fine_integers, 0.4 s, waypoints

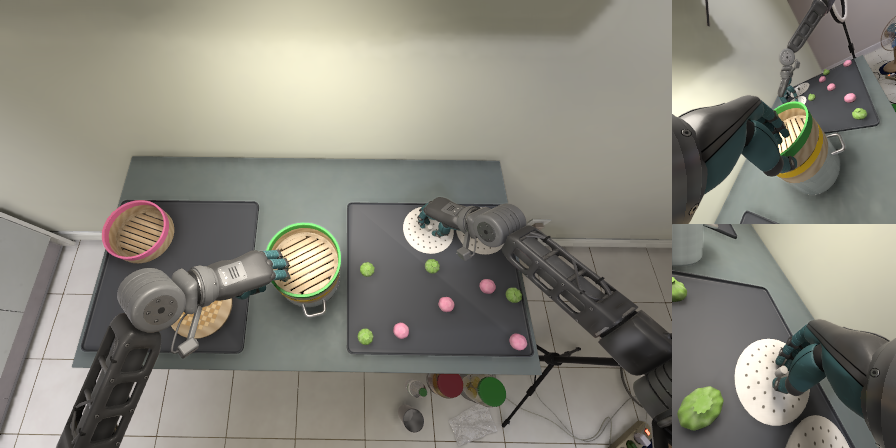R 516 -249 24, -1 0 -100, 77 64 -1, 20, tips 15 28 125, 24 62 126, 6 62 126, -10 40 66. L 339 127 187, 12 -21 -97, -45 86 -24, 33, tips 15 -22 124, 21 -71 126, 5 -67 125, -13 -71 122. Base. Head 0 69. Camera 216 0 818, 36 0 -93, 0 -100 0
51565,-24929,2385,-13353,-28364,58,1960,1506,2755,12457,2409,6226,12583,636,6204,12601,-1003,4017,6578,33894,12657,18736,-7298,29654,-3615,3263,1532,-2162,12404,2116,-7141,12566,492,-6710,12526,-1272,-7072,12248,0,0,0,4,12000

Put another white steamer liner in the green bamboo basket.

51566,-24965,2398,-13320,-28360,54,0,1505,3557,12458,2417,5126,12546,637,5127,12558,-1003,3992,6558,35496,19459,21861,-9704,28864,-3350,3411,1494,-2168,12397,2098,-7205,12525,394,-7173,12535,-1224,-7159,12196,-9,37,0,0,12000
